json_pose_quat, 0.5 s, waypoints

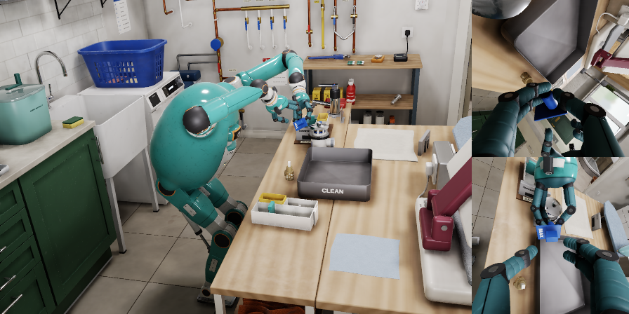R 446 -129 242, 40 60 -69, 86 0 51, 40, tips 0 -29 145, 12 28 146, -12 28 146. L 488 -50 186, 26 -76 -59, 68 -29 67, 6, tips 0 11 145, 12 -7 144, -12 -16 146. Base. Camera 773 -1923 899, -28 87 -41, 96 27 -8
{"right": {"position": [0.446, -0.129, 0.242], "rotation": [0.040, -0.588, -0.706, -0.392], "gripper": 0.040, "thumb": [0.000, -0.029, 0.145], "index": [0.012, 0.028, 0.146], "middle": [-0.012, 0.028, 0.146]}, "left": {"position": [0.488, -0.050, 0.186], "rotation": [0.449, 0.800, 0.393, -0.059], "gripper": 0.006, "thumb": [0.000, 0.011, 0.145], "index": [0.012, -0.007, 0.144], "middle": [-0.012, -0.016, 0.146]}, "base": [0.000, 0.000, 0.000]}

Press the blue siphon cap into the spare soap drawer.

{"right": {"position": [0.468, -0.097, 0.211], "rotation": [0.046, -0.593, -0.708, -0.379], "gripper": 0.030, "thumb": [0.000, -0.025, 0.145], "index": [0.012, 0.024, 0.146], "middle": [-0.012, 0.023, 0.146]}, "left": {"gripper": 0.000, "thumb": [0.000, 0.000, 0.139], "index": [0.012, -0.006, 0.144], "middle": [-0.012, -0.001, 0.140]}}
